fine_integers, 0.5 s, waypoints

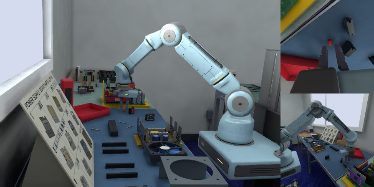R 525 -329 32, 0 0 -100, -95 32 0, 18. Base. Camera 693 1067 411, -18 -96 -21, -98 17 6
52478,-32901,3189,-18298,25529,-28,1832,0,0,0

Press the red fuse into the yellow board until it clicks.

52138,-32787,1321,-18187,25609,-28,1831,-2,16,0
